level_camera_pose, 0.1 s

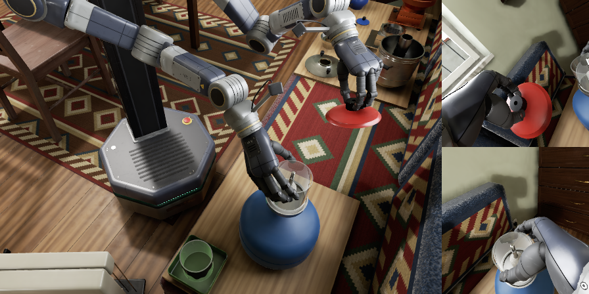R 153 615 406, 70 71 -9, -12 0 -99, 84, tips 15 -2 125, 21 98 126, 4 97 125, -13 94 121, -27 95 107. L 302 526 555, 14 93 -35, -36 38 85, 24, tips 15 -26 124, 23 -65 126, 6 -66 125, -10 -43 56, -22 -42 51. Base. Camera 976, -1 78 63, 100 1 0
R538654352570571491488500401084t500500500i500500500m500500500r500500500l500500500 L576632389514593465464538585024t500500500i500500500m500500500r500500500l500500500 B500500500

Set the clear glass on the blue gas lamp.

R538657352570571491488500401070t500507501i500496501m500497500r500499500 L576631389514593465464538585009t502480494i498511497m500508497r500501500l501500500
